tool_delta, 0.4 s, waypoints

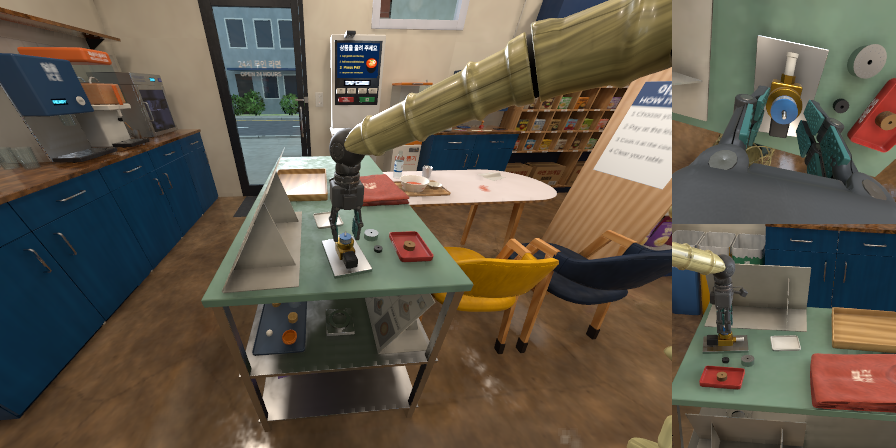R 27 347 539, 0 100 0, 99 0 15, 48. Camera 441, 0 51 86, 100 0 0

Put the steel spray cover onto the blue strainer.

R507509457500500500526
